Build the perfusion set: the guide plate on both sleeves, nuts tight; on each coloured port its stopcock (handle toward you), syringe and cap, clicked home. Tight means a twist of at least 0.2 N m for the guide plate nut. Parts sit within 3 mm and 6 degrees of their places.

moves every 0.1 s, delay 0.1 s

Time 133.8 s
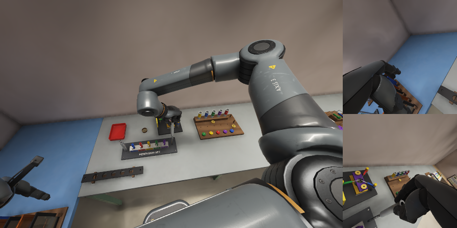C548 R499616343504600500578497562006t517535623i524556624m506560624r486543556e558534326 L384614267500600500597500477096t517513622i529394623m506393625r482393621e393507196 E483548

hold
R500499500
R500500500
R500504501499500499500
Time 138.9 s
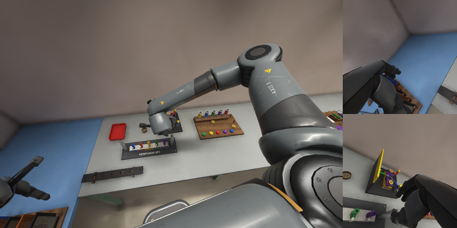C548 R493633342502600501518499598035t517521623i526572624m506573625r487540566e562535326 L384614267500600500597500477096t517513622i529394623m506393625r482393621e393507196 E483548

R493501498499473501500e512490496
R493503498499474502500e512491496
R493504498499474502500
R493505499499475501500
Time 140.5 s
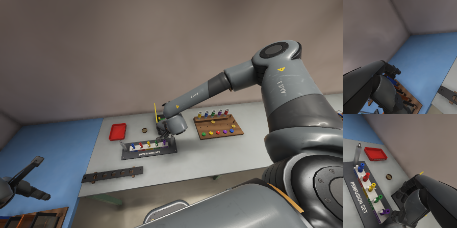C548 R487642340500600500444500583027t517524623i525568624m506568625r487540566e568535325 L384614267500600500597500477096t517513622i529394623m506393625r482393621e392508196 E483548

R500519500t500501500i500499500
R500526499t501511498i500494499m500494498r500500499
R501529500t500501500i500499500m500499500r500500501
R501525500t501511497i500494498m500495498r500500499
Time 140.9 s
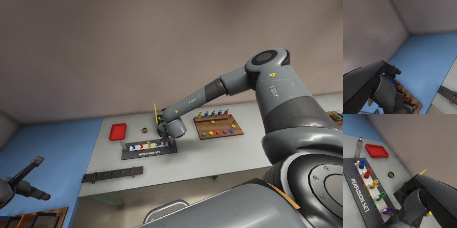C548 R487650340500600500444500583016t517531622i525564624m506563624r487540566e565543326 L384614267500600500597500477096t517513622i529394623m506393625r482393621e392508196 E483548

R500519500t499496501i500502501m500503501r500500501
R500510499
hold
hold
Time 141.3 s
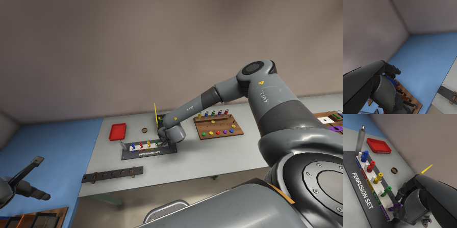C548 R487657340500600500445500583019t517529623i525565625m506565624r487540567e564547327 L384614267500600500597500477096t517513622i529394623m506393625r482393621e392508196 E483548

R500500500t500502500i500496499m500497500
Rt500505500i499494499m500495500
Rm500495500
R500500500500499500500t500504500i500496500m500495500
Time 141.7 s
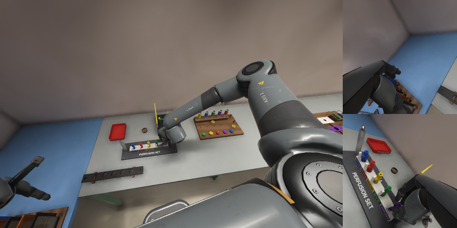C548 R487657340500600500445500583014t517531623i525561624m506562625r487540567e564547327 L384614267500600500597500477096t517513622i529394623m506393625r482393621e392508196 E483548

R500500500500494500500t500504500i500497500m500495500
R500499500500489501500i500497500m500495500
R500499501500487501500t500504500i500496500m500495500
R500500501500486500500t500499500m500500499
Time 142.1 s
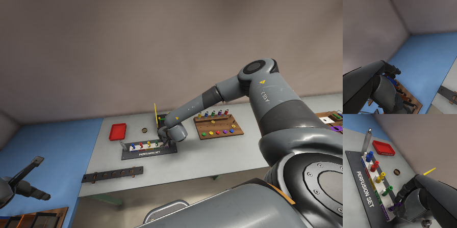C548 R487657340500600500434500575006t517534624i524557624m506556625r487540567e565545326 L384614267500600500597500477096t517513622i529394623m506393625r482393621e392508196 E483548

R500500501500486500500t500501500i500499500m500499499
R499500501499486500500t501511497i500497499m500495498r500500499
R499500501499486500500t502519493i500494497m500491496r500500497
R500500501500486500500t502519493i499492497m500491496e496493500
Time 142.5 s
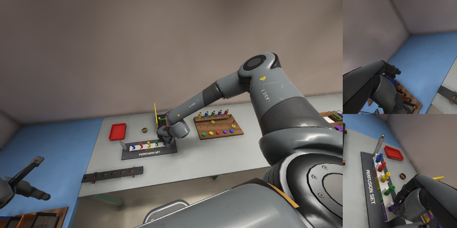C548 R487657341500600500421500561003t517536624i524556625m506555624r487540566e563542327 L384614267500600500597500477096t517513622i529394623m506393625r482393621e392508196 E483548

R500500500500486500500t501517494i499491497m500491496r500500497e497496500
R499500500499486500500r500500497
R499500500499486501500i499490496r500500497
R499500501500487501500r500500497
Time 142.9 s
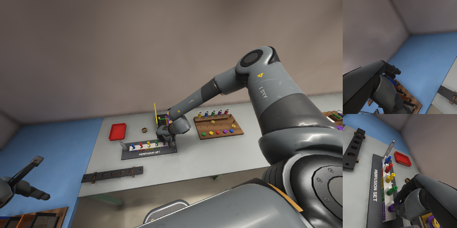C548 R486657341500600500409500541001t518537623i524556625m506555625r487540562e559537327 L384614267500600500597501477096t517513622i529394623m506393625r482393621e392507196 E483548

R500499501500492500500
Rt500516494r500501497
R500500500500499500500
hold
